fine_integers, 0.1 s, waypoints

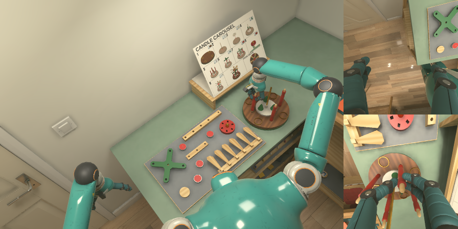R 512 -379 163, 2 -3 -100, 98 18 2, 8, tips 0 -13 146, 12 11 147, -12 12 147. L 270 418 314, 1 1 -100, 0 -100 -1, 126, tips 0 75 145, 12 -74 147, -12 -74 147. Base. Camera -161 193 1286, 56 -11 -82, -38 -92 -14
51223,-37948,16317,19857,23875,-99,771,0,-1341,14563,1152,1118,14659,-1151,1163,14718,27025,41827,31384,-31344,-3,-106,12610,0,7514,14545,1151,-7404,14655,-1152,-7405,14655,0,0,0

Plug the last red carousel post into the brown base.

51266,-37905,14542,19836,23816,73,0,0,-415,14194,1152,523,14413,-1152,512,14496,26981,41814,31362,-31419,-2,-1,12610,0,7514,14545,1152,-7404,14655,-1152,-7405,14655,-11,-34,6
